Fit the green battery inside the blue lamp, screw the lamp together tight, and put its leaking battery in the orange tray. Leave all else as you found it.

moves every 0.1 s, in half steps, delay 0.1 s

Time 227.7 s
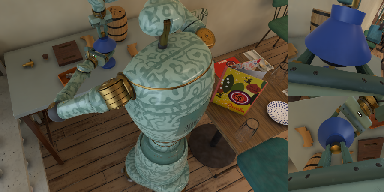C554 R445701498500600499411499454025e517639504 L447726500545508589589499455089e407713381

R501502497501608502500
R501502497500618500500
R499502498500620500500e501496496
R499502498501620502500
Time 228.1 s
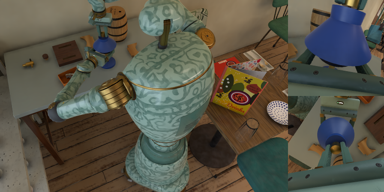C554 R445701498500600499403500523025e517639504 L447726500545508589589499455089e407713381

R499502498501620502500
R499502498501620502500
R499502498503622501500
R498502501503620501500
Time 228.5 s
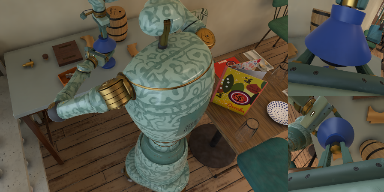C554 R445701497500600499454501589025e517638503 L447726500545508589589499455089e407713381

R498502501503620501500
R498502501503620501500
R498502501503620501500e498492492
R498502501503620501500
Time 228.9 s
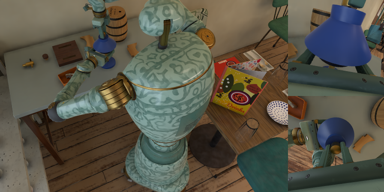C554 R445701497500600499537501593025e517637503 L447726500545508589589499455089e407713381

R499502503502620499500 L501498497
R499502503502622499500
R499500503502622499500
R501500502502622499500
